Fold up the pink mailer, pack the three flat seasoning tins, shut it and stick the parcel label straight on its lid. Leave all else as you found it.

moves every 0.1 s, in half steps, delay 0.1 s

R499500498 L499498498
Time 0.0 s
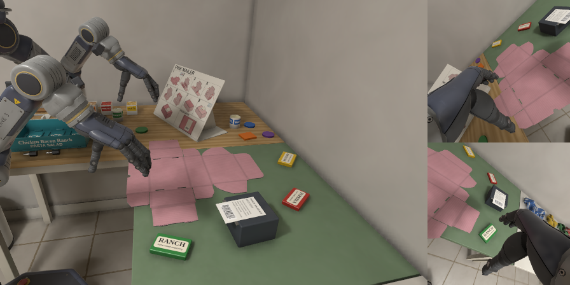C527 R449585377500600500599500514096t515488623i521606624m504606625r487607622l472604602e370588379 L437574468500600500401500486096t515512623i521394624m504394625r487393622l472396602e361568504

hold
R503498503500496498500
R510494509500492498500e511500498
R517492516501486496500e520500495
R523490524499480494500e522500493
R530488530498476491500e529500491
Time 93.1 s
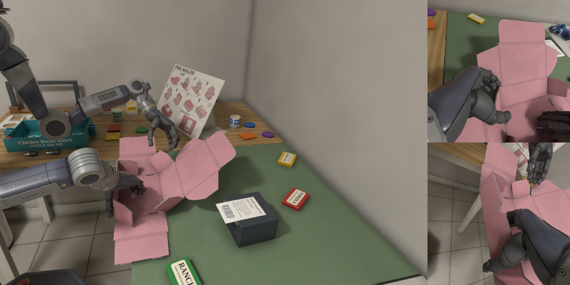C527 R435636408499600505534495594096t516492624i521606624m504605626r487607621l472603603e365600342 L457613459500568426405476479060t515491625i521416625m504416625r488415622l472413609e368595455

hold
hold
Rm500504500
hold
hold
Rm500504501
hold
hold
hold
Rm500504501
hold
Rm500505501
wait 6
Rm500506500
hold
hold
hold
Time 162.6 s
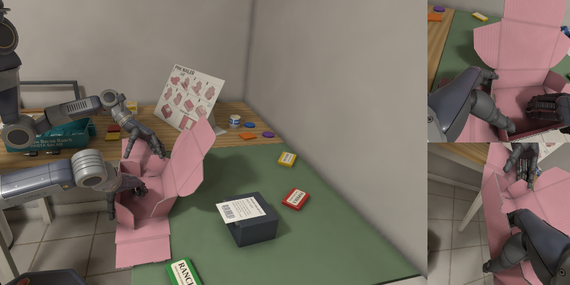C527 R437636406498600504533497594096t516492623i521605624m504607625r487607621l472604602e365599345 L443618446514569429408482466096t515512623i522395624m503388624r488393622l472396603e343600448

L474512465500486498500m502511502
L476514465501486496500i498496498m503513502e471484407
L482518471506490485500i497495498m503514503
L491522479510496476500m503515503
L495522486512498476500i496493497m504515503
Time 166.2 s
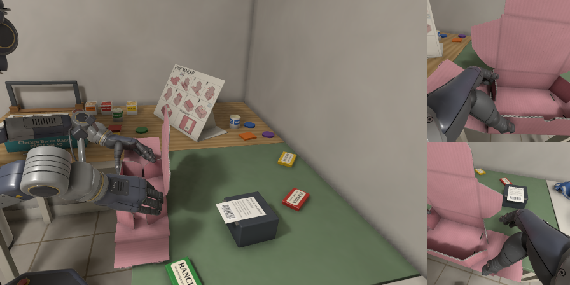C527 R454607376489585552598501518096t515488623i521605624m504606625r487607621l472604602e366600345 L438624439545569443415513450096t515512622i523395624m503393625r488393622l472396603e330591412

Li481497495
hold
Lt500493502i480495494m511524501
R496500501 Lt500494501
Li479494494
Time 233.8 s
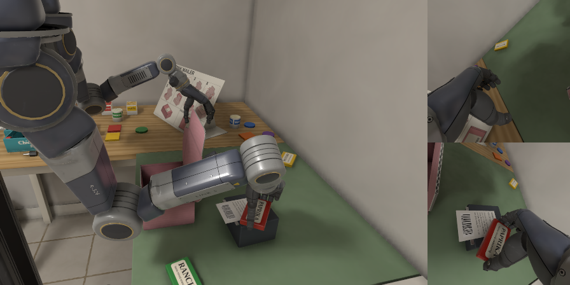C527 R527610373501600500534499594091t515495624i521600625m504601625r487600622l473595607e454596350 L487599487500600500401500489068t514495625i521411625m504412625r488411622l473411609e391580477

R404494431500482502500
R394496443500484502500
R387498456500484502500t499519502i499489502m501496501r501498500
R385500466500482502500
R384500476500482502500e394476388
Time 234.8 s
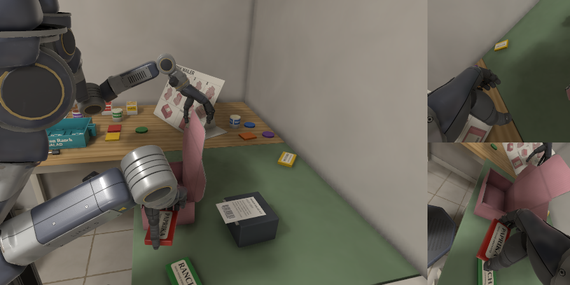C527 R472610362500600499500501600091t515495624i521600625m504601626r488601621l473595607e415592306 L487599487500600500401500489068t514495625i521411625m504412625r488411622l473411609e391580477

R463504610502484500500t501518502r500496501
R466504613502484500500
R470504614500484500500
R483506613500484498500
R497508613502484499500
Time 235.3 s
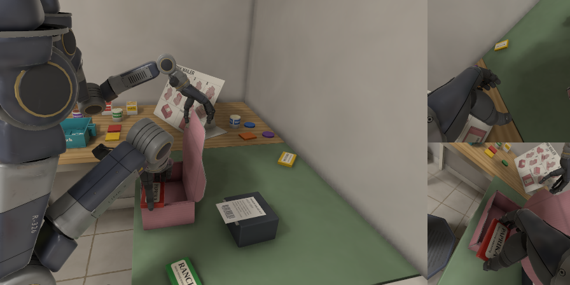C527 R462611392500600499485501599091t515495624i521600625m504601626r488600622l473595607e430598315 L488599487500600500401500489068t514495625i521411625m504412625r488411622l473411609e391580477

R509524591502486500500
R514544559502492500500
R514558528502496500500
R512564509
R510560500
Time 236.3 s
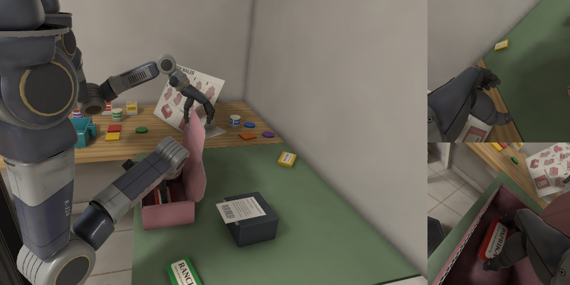C527 R465634414500600500474500597091t515495624i521600625m504601626r488600622l473595607e436600326 L487599487500600500401500489068t514495625i521411625m504412625r488411622l473411609e391580477

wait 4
R500500498
hold
hold
Rt500516502i500490502m499496500r500498500 L486488515500472500500t501502500i500498500m500497500r500498500l500496499
R500498498t500507501i500496501m500498500r500499500l500501500 L472478532500444500500t501511500i500490500m500489500r500489500l500492497
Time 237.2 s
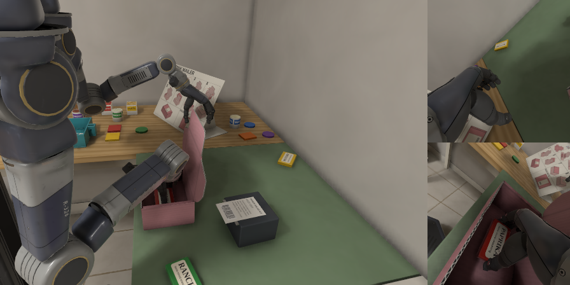C527 R465635414500600500474500597091t516495624i521600625m504601626r488600622l473595607e436600325 L487599487500600500401500487068t515495625i521411625m504412625r488411622l473411609e391580477

R500496498t500499500i500501500m500501500r500501500 L464474539500432500500t500517498i500483499m500482500r500483500l500488495
Rt500499500i500502500m501502500r500502500l500501499 L464478539500432500500m500486500
R500496498t500498500i500502500m500503500r500503500l500502499 L464482539502432500500l499493496e505502497
R499490498t500497499i500503499m500503500r500504500l500503499 L464486539502434500500l499495497e508498502
R497460497t500496499m500503500r500504500l500507496 L462490538500434500500
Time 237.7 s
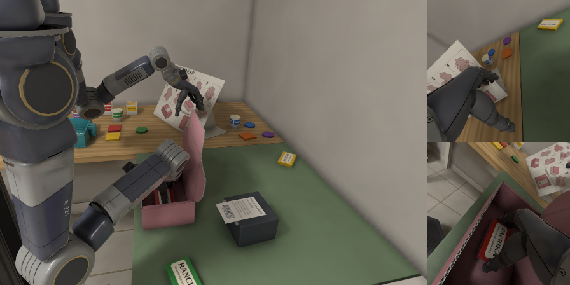C527 R466634414500600500474500597096t516491624i521603625m504603626r487603622l472598606e436600326 L478593498501600500428500431096t515511623i521395625m504394625r488394622l473399604e391582474

R495428497l500506497 L460494538500434502500
R494406492500502500500 L459496539500432502500
R490404481500504500500l499503498 L459498539500432500500
R487434443500514500500m500501499 L460498538502434500500e520492511
R487468408500524500500 L463498534502438500500e519488513
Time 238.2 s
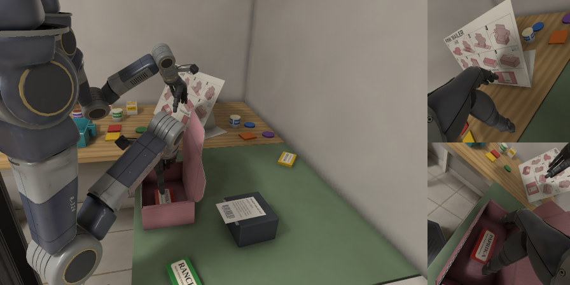C527 R464614411500600501477500597096t515488623i521604625m504606626r487607622l473603603e438600329 L467593510501600500484500401096t515512623i521396625m504394625r488394622l473398604e395582474

R492484389500528500500 L477496519500462500500
R503484386500528500500 L491498504
R515484388500528500500e443468420
R526482393498528500500e441466438 L499500498501500502500
R532482397498528501500e437468464
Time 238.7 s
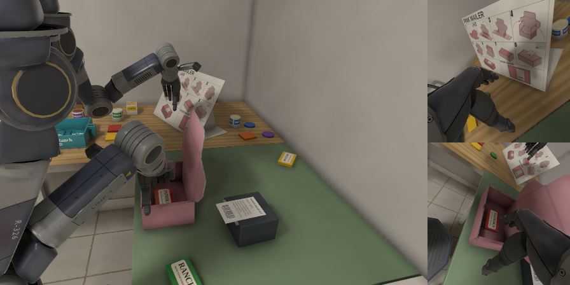C527 R465609381501600501504499600096t515488623i521603625m504606625r487607622l473601604e424594306 L463593514500600500507500400096t515512623i521396625m504394625r488394622l473398604e398581475

R535482397500528502500e437472487 L500498498500500500500
R541482399500530500500
R551480408498532500500
R572486433498534500500
R595490466498534500500
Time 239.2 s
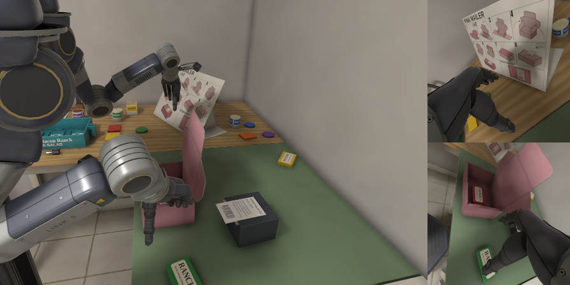C527 R478603355500600500532499595096t515488623i521603625m504606625r487607622l473601604e410589304 L463592514500600500507500400096t515512623i521396625m504394625r488394622l473398603e398581475

R606494497500532502500
R601498518500528502500
R561500519498516500500
R519498507
hold
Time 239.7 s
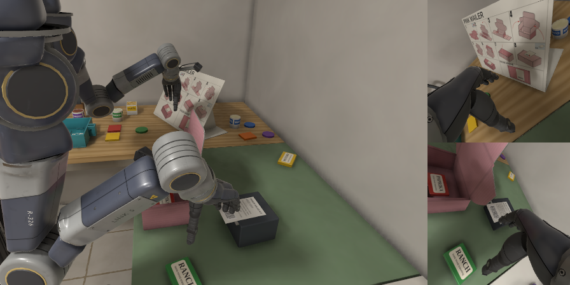C527 R500603356499600500553501585096t515488623i521603625m504606625r487607622l473601604e430599325 L463593514500600500507500400096t515512623i521396625m504394625r488394622l472398603e398581475

hold
hold
hold
hold
hold
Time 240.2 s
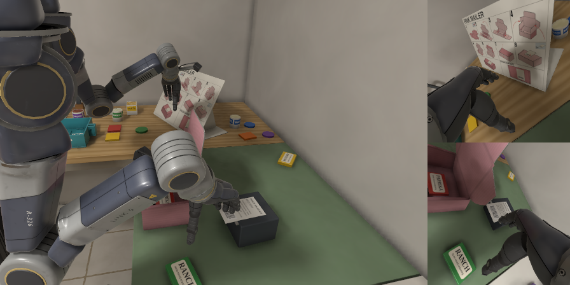C527 R500603356500600500553500585096t515488623i521603625m504606625r487607622l473601604e430599326 L463593514500600500507500400096t515512623i521396625m504394625r488394622l472397603e398581475

B500501498
B502504489
B504508476
B506513461
B508518449
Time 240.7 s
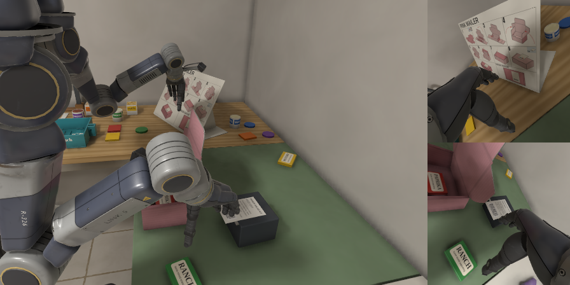C527 R499602353500600500557500582096t515488623i521603625m504606625r487607622l473601604e429599326 L470592513500600500502500400096t515512623i521396625m504394625r488394622l472397603e402581477

B510522440
B512524433
B513524428
B513524427
B512524429
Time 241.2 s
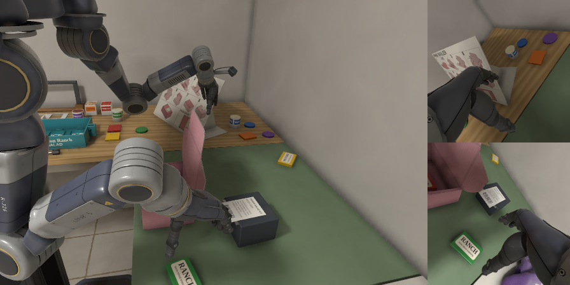C527 R492602342500600500577500564096t515488623i521603625m504606625r487607622l473601604e417599336 L508593504500600500475500403096t515512623i521396625m504394625r488394622l472397603e434581488

B511523433
L496498499 B510521440
B508517451
B506513463
B504508477
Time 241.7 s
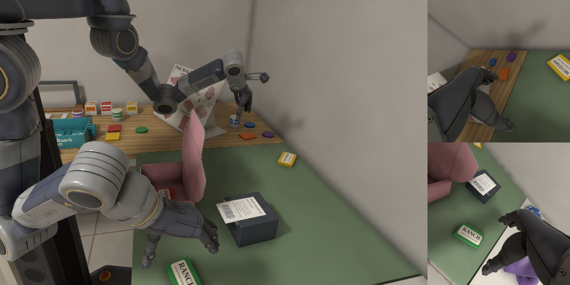C527 R486602335500600500588500547096t515488623i521603625m504606625r487607622l473601604e411599343 L533593491500600500456500410096t515512623i521396625m504394625r488394622l472397603e456581490

B501503490
hold
hold
hold
hold
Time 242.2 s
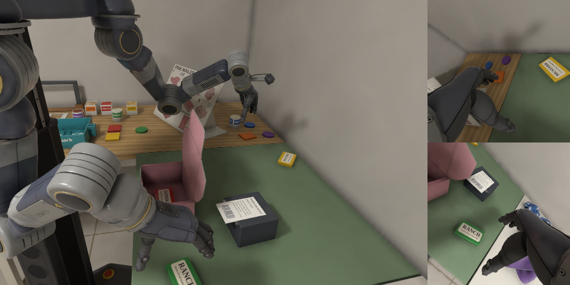C527 R484602334500600500589500545096t515488623i521603625m504606625r487607622l473601604e410599345 L536592488500600500454500411096t515512623i521396625m504394625r488394622l472397603e461581489

hold
hold
hold
hold
hold
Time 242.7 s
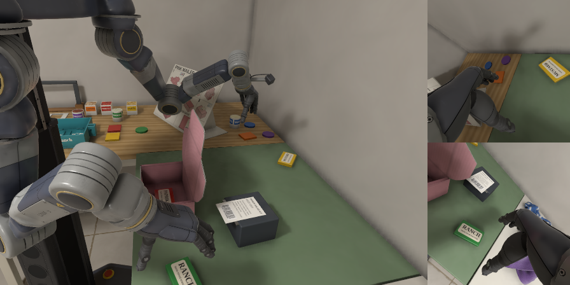C527 R485602334500600500589500545096t515488623i521603625m504606625r487607622l473601604e410599345 L536593488500600500454500411096t515512623i521396625m504394625r488394622l472397603e461581489

hold
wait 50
R504536526t500504501i500496500m500494500r500495500l499499501 L543526494
R510572552 L587554490
R511588563500498500500t499505501i500498500r500495500 L602564488
R510582558t500509502r500498500 L604564488e561472480
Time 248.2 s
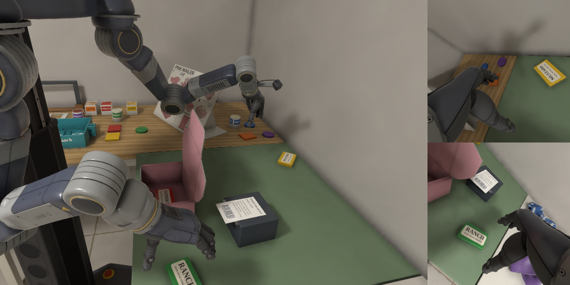C527 R486610340500600500589501545093t516491624i521597627m504602625r487602622l472600605e400597340 L545598487500600500454500411096t515512623i521396625m504394625r488394622l472397603e466579487

R503550538t500502500i500505498 L604564488e566466475
R499518514t500504501m500498501 L601562490e571462464
Rt500509501i500502499m500496500 L591556489e568462457
Rt500499500i500505498m500499500 L580548491e563460452
Rt500494499i500506498m500501500 L564538493e555460454
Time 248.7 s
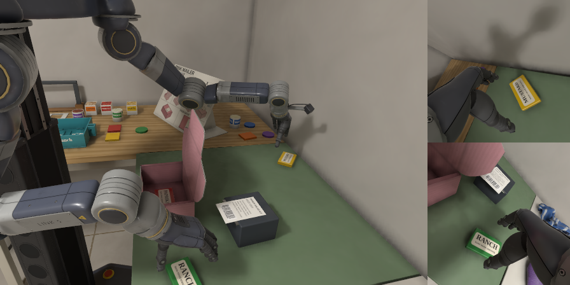C527 R488621348500600499589500545083t515499626i521596627m504599625r487601622l472600605e393594335 L573616485499600500454499411096t515512623i521396625m504394625r488394622l472397603e484570479

Ri500505498 L534518496e530476470
Le509494490
hold
L496498499
hold
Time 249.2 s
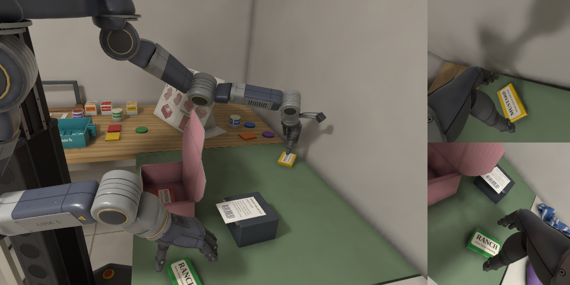C527 R487621348500600500589500546089t515494625i521596627m504599625r487601622l472600605e392594335 L582621484500600500454500411096t515512623i521396625m504394625r488394622l472397603e491565473

hold
hold
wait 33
R499520498 L496518501
R499538498 L493538502
R499544498 L493544502
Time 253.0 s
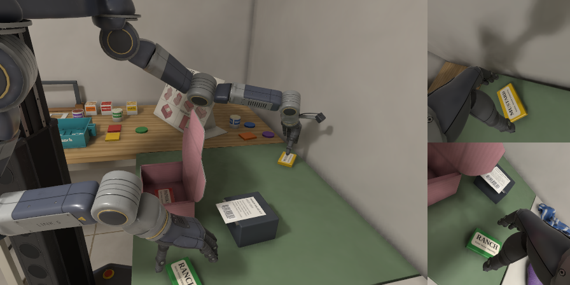C527 R488623348500600499589500546089t515494625i521596627m504599625r487601622l472600605e392594335 L581623484500600500454500411096t515512623i521396625m504394625r488394622l472397603e490566473

R498538500 L493536502
R498532500 L496530501
R498528500 L496526501
R498522500 L498522500
R498518500 L498518500
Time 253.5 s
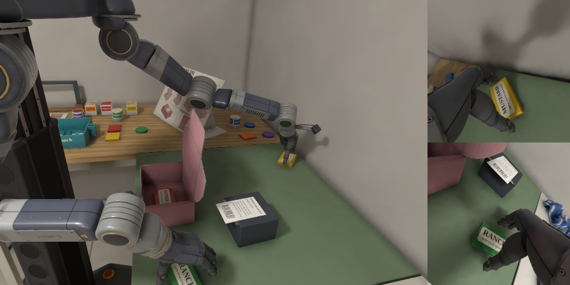C527 R488633348500600500589500546089t515494625i521596627m504599625r487601622l472600605e389592334 L580633484500600500454500411096t515512623i521396625m504394625r488394622l472397603e490567470

hold
L496500499
R498500500
hold
hold
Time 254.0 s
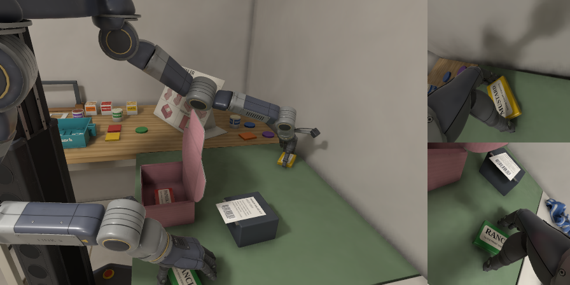C527 R488636347500600500589500545089t515494625i521596627m504599625r487601622l472600605e389592333 L580636484500600500454500411096t515512623i521396625m504394625r488394622l472397603e490568469

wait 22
R498502500t500501500i500505499m500499500r500499500 L498500500t500496501i500502500m500502500r500501500l500502501
Rt500509500i500498499m500490500r500490500l500493503 L498502500t500489502i500510501m500510500r500509500l500508504
R498502500t500511500i500495499m500488500r500488500l501491504 L498502500i500506501m500512500r500511500l500505503
Rt500510499i500492499m499488500r500488500l501492503 Lt500495501i500497499m500499500r500504499l499500500
Rt500509499i500492499m499488500r500488500l500490502 Lt500488502i500499500m500497500r500499500
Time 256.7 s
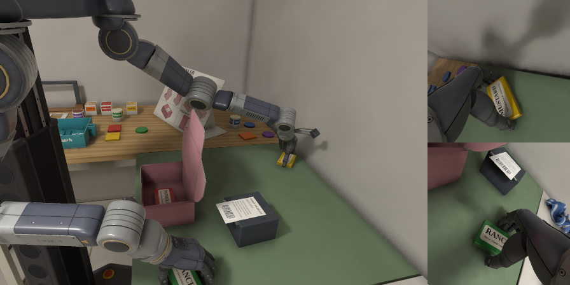C527 R488636347500600500589500546073t515503625i521593626m504590625r488590622l473593608e389592333 L580636484500600500454500411092t515508623i521401626m504401625r488402622l473404606e491567469

Rt500510500i500490500m500488500r500488500l500486501 Lt500482503i500505502m500499501r500501500l500498499
Rt500512500i501489500m500493500r500494500l500489500 Lt500480503i500509503m500503501r500504501
Rt500499500i501488500m501500500r500500499l500497500 Li500510503m500505501
Rt499505500i500501500m500498500r500499500 Lt501481501i500512503m500506500l500501501
R498500500t499512499i499500500m500496499r500498500 L498498500m500505500
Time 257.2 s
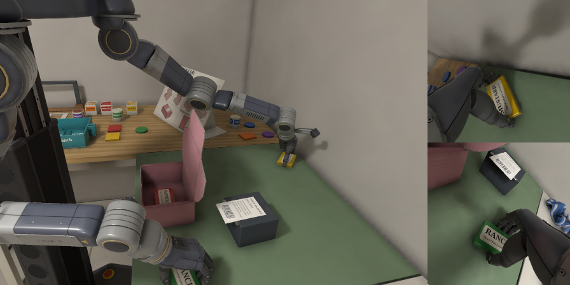C527 R488636347500600500589500546056t516509624i521579626m504580626r487580621l473579609e389592333 L580636484500600500454500411092t515505625i521397625m504399626r488399622l472401605e491567469

R498492500t501520498i499498500m500495499 L498490500
R498478500t501517498i500495499m500494499r500497500 L496476499t500480502m500503500
R498456500t500518498i500491499m500491499l500497500 L492448500
R498436500m500490498 L483426502
R498424500 L457422506e465516549
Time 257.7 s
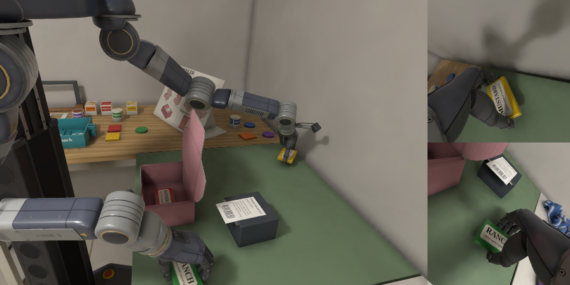C527 R488628347500600500589500546053t516513625i521581625m503580626r487580622l473577610e390593334 L579626484500600500454500411092t515506624i521399626m504400626r488400622l473404606e488569473

R498422500i500492499r501497499 L430432508e448528553
R498446500 L411438509e435536546
R498478500 L403438511e431536539
R498496500 L396438512e433534531
Rt498519497 L396436512e437530524
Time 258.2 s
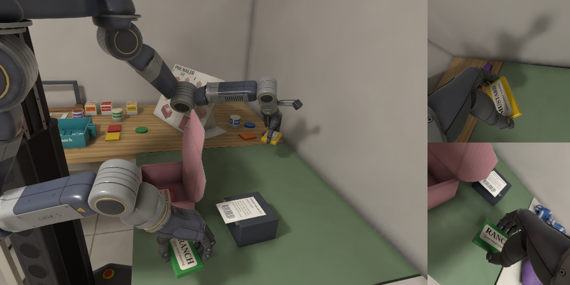C527 R488616347500600500589500545053t516512625i521580625m503580625r488579621l473577610e395595337 L559610487501600500454501411092t515506624i521399626m504400626r488400622l473404606e474576484

L396436512e440524518
L398438512e445518515
L426458509e465512510
L468482503
hold
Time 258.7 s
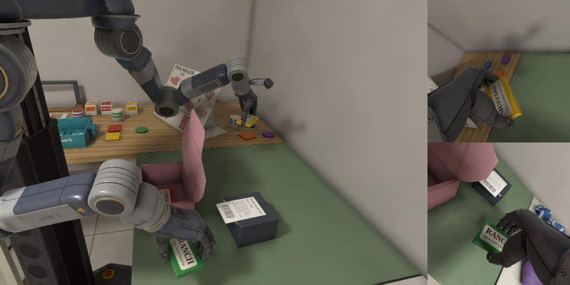C527 R487616347500600500589500546053t516512625i521580625m503580625r488580621l473577610e395595337 L535596490501600500454501411092t515506624i521399626m504400626r488400622l473404606e458583488

hold
L498500500
Lt499480502i499509502r501504501
hold
L498498500
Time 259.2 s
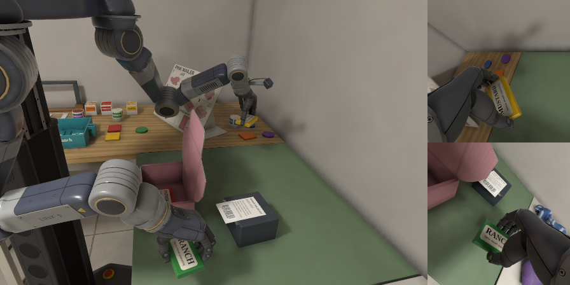C527 R488616347500600500589500546053t516512625i521580625m503580625r488580621l473577610e395596337 L536596490500600500454500411092t514506624i521399626m504400626r488400622l473404606e458583489

R498498500
Lt501479502r500502500
hold
hold
B498500502
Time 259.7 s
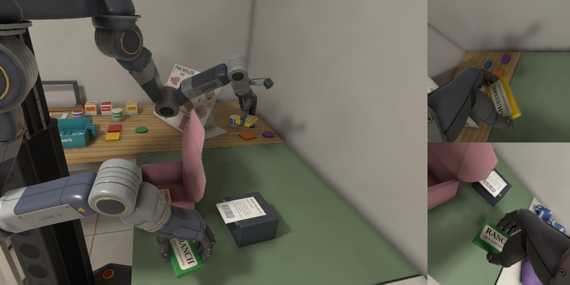C527 R488616348500600500589500546053t516512625i521580625m503580625r488580621l473577610e395596337 L536596490500600500454500411092t514506624i521399626m504400626r488400622l473404606e458583489

Lr500504501 B491498509
B479495521
R492498500 B466492533
B454490544
Lr501502500 B446487552
